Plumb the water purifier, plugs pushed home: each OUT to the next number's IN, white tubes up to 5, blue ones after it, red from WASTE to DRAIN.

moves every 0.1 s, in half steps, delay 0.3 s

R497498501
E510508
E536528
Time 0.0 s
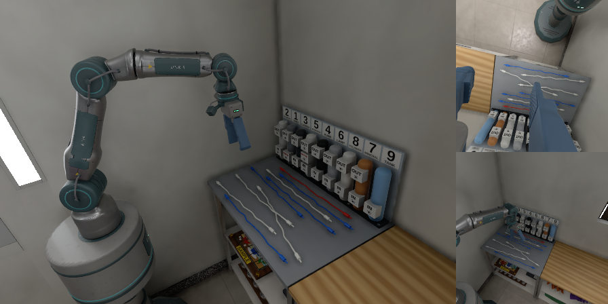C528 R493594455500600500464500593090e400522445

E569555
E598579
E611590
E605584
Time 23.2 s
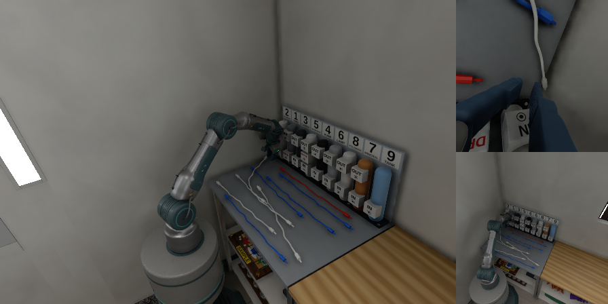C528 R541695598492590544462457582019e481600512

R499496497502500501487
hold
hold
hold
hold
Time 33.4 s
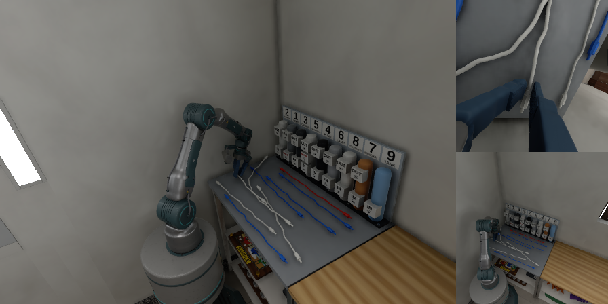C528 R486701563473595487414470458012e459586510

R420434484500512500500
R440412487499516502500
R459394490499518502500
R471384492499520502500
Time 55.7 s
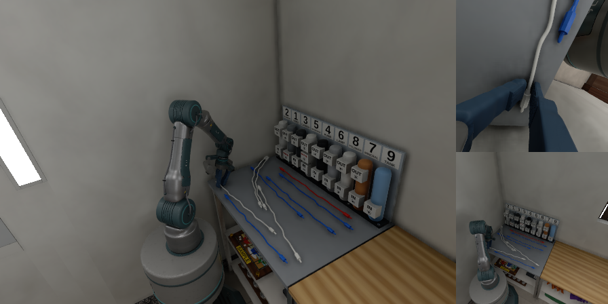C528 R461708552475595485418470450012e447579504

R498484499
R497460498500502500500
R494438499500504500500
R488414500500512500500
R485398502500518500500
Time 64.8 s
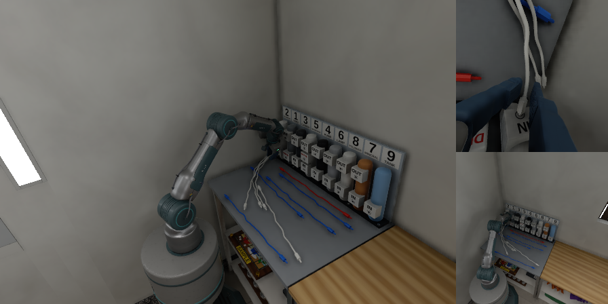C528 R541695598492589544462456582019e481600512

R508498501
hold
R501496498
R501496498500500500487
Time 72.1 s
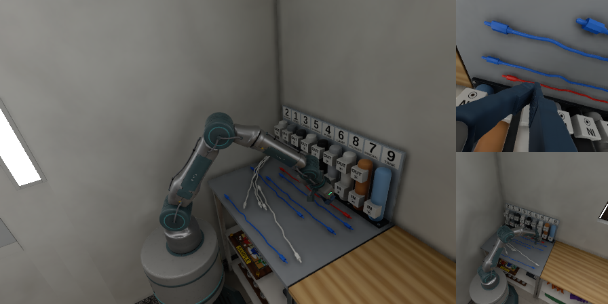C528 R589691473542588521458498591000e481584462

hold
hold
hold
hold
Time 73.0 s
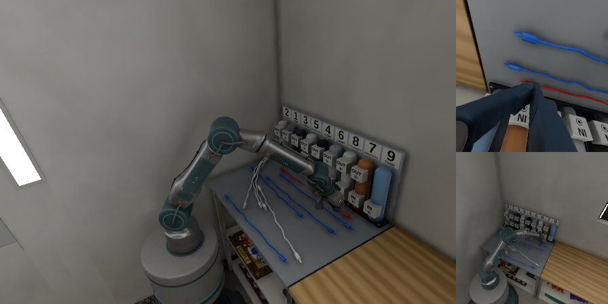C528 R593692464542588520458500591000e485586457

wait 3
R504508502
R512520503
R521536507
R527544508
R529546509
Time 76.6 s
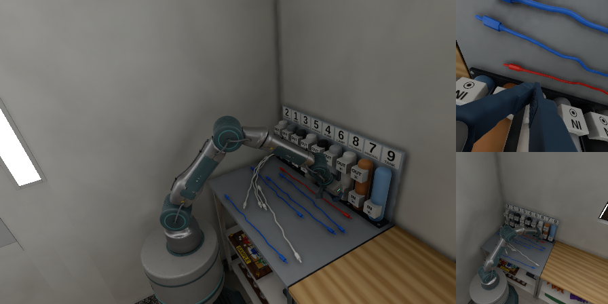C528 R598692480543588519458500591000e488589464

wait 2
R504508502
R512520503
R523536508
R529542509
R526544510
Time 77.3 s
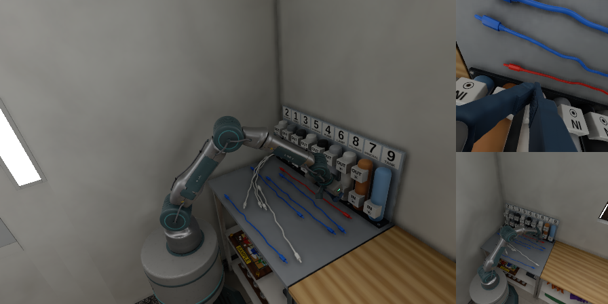C528 R598693480543588519458500591000e489589464

R523538508
R513528506
R503516504
R483506494
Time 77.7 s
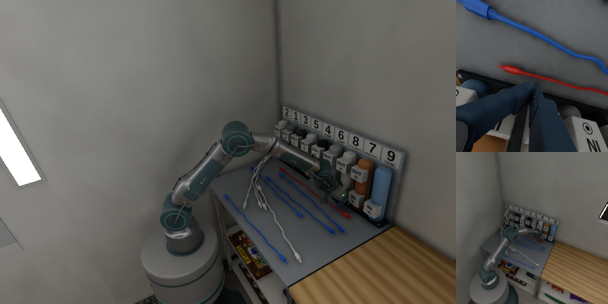C528 R604702481543588519458500591000e496596465

R468502487
R456502481
R454502481501500503500
R467500487
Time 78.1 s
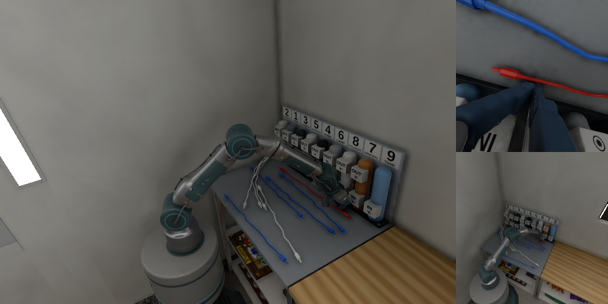C528 R606706482543588520458500591000e498598465

R484496492
R498482499
R505468503
R505462504
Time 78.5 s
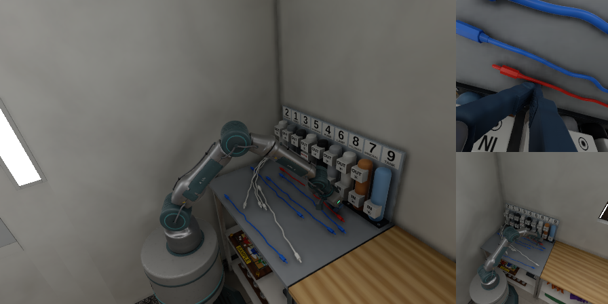C528 R598706479543588520458499591000e494594463

R501468503
R499478502
R497490501
hold
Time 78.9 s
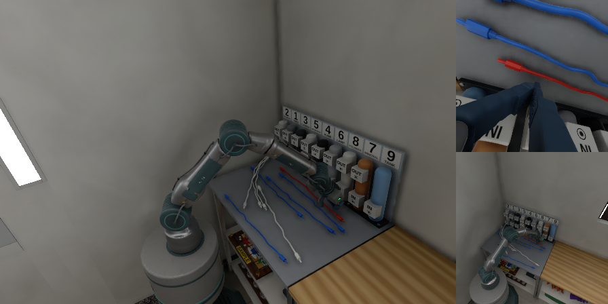C528 R599701479542588520458499591000e493592463

hold
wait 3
R495496497499508502521
R490494493499520506500
R486490487501534512500
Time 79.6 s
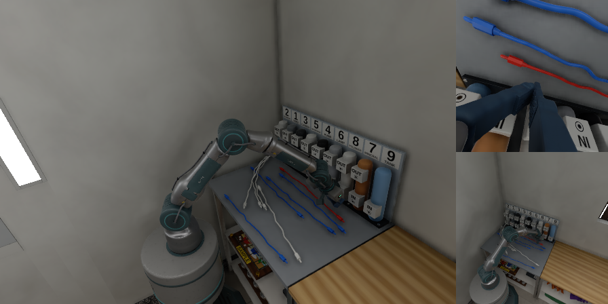C528 R599699479542588520458499591000e492592463

R483490483505546515500
R482492482508556517500
R483492482509560518500
R487492485513562519500
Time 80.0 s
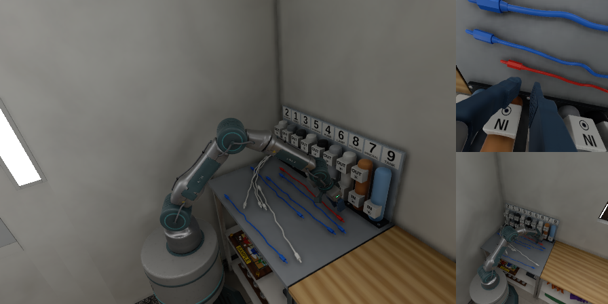C528 R598698477541590515471497596021e491591464

R489492484515562517500
R489492486515560516500
R490490488516560512500
R494490490517560510500
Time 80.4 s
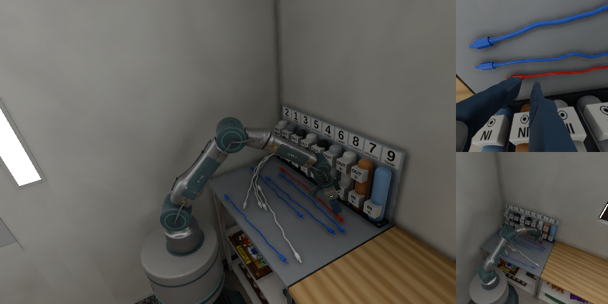C528 R595697474533594506513489599021e491591465

R495492491520560507500
R497492490521560505500
R496490490520558504500
R498488490518552500500
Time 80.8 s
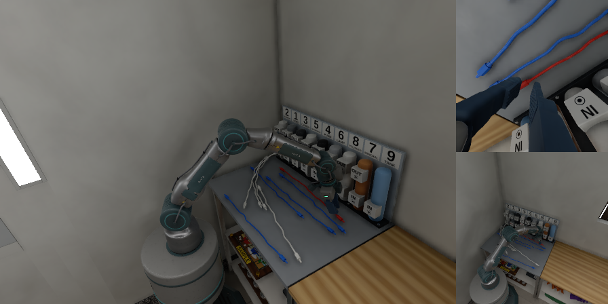C528 R593696471526596505555481581021e492592464

R498488489518546498500
R498488487513534498500
R496492489507522499500
hold
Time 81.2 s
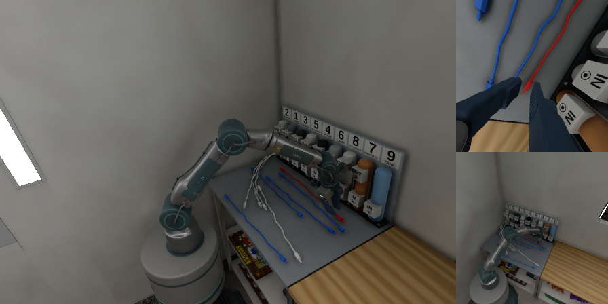C528 R593695469526596508583473548021e491591462

hold
R499496502500500500500
hold
hold
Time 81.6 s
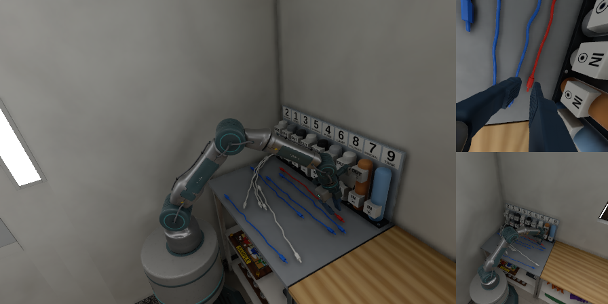C528 R593693466528595510590470531021e490590461

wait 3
R502508507
R510522514
R518538521
R520544522
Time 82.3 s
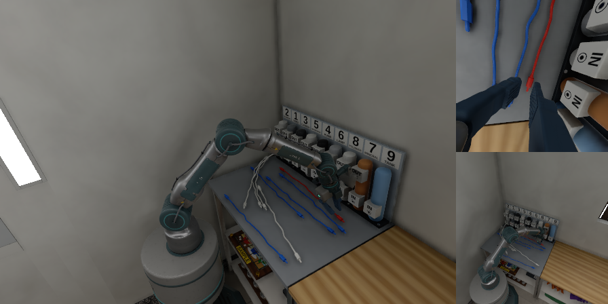C528 R593693466528595510590470531021e490590461

R514542515
R507538511498500499500
R504534508
R501522503
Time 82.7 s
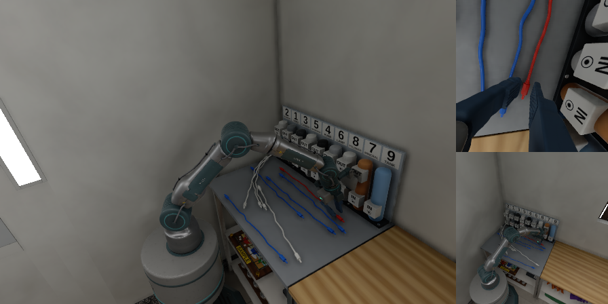C528 R597700470529595510590470531021e495595462

R496506499
hold
hold
R496502499500500500496
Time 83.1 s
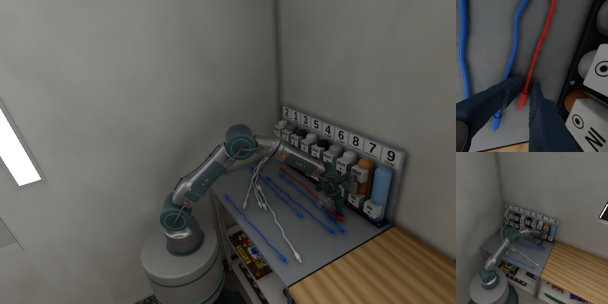C528 R598707471529595510590469531021e498598463

hold
hold
hold
hold
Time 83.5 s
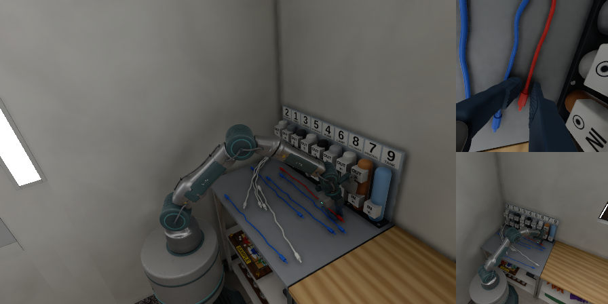C528 R598707471529595510590470531020e498598463

R497502501
R497504501501500498494
R499506502
hold
hold
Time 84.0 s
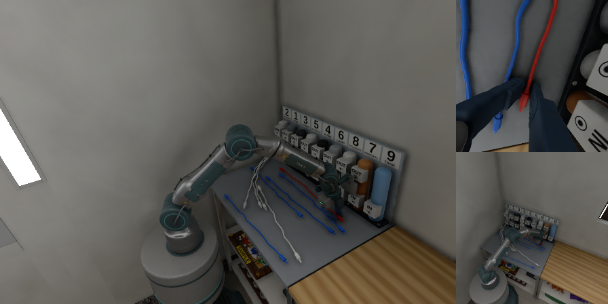C528 R598708471529595510590470531013e498598463

R499496502499500502497
R500486500
R500466489
R498446474498500499500
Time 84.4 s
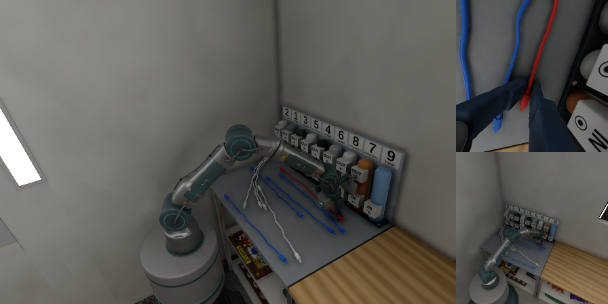C528 R598708471529595510590469531012e498598463

R505430443496502501500
R517412412496502499500
R522392389500504500500
R507416388498500510500
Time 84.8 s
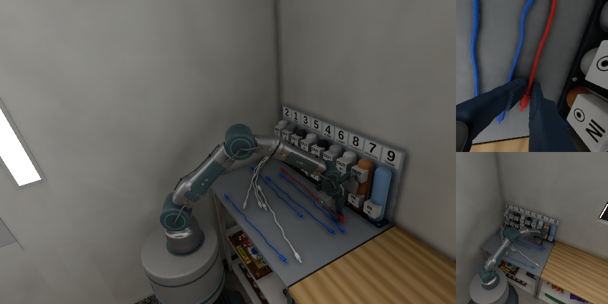C528 R597705468526596507590473533012e497597462

R503408405492492510500
R493388421488484508500
R487372435486476507500
R487368440484474506500
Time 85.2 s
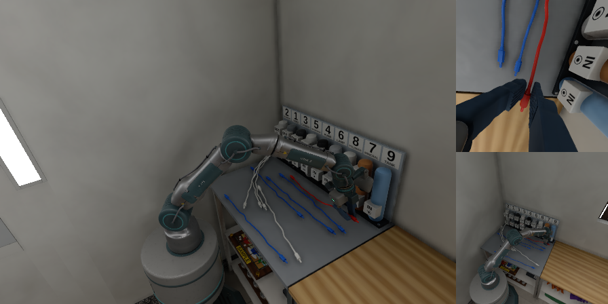C528 R601686446524597503590476535012e495595455

R486366444485472504500
R482368446485468503500
R476372452486462503500
R468378459486452502500
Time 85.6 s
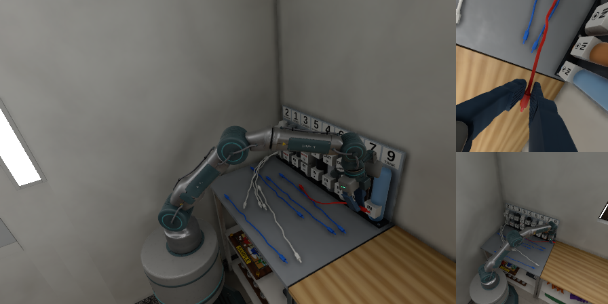C528 R599660432520598497584485552012e493593450

R459384468487442500500
R451386475489434500500
R449388478490432497500
R449392483492430498500
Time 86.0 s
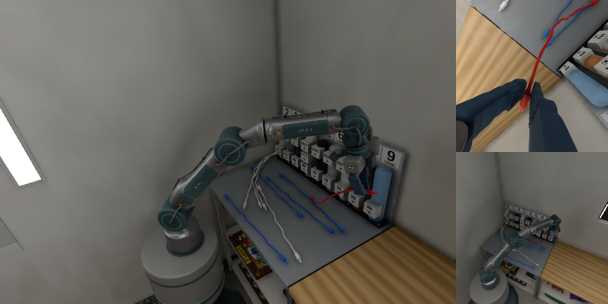C528 R593634423520598493564492577012e491592447

R445402499492430497500
R445420521493432498500
R441446562496432499500
R438472598498434500500
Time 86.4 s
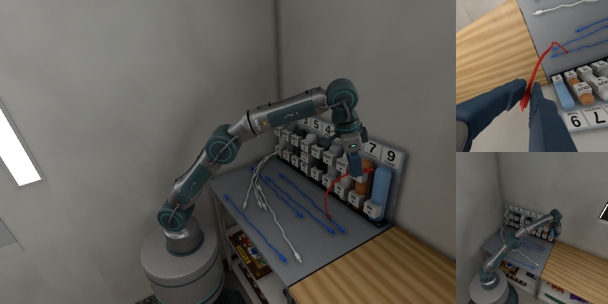C528 R583611418525597498519497598012e485588444

R436488623500434500500
R434494630500436500500
R434498631502436501500
R434496633502436501500
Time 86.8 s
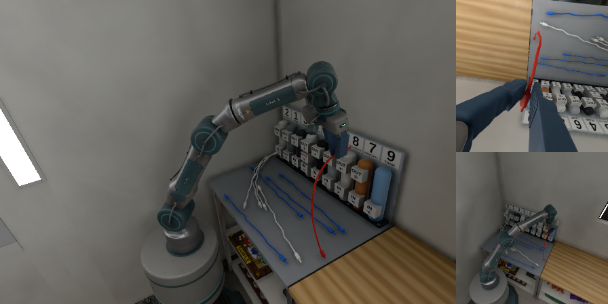C528 R571602433525597507470500596012e474580448

R436496631502436501500
R435496632502436501500
R435498631501436501500
R434498632503436500500
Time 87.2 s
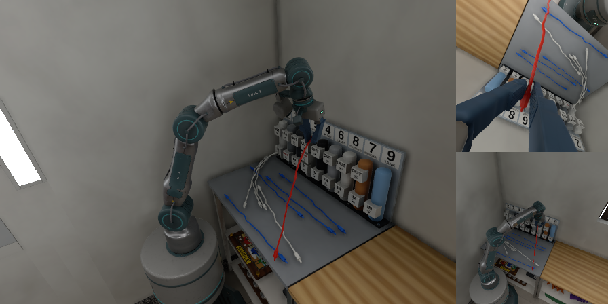C528 R558602460519597517430501572012e459572457

R437504632501438502500
R439512628501444502500
R449534624499456504500
R457554617497468507500
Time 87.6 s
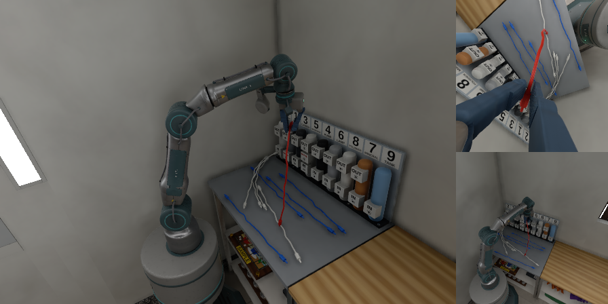C528 R545602488509597524405501532012e451570463

R467572614497478508500
R471580612496484508500
R474584610496488508500
R477586608494490508500
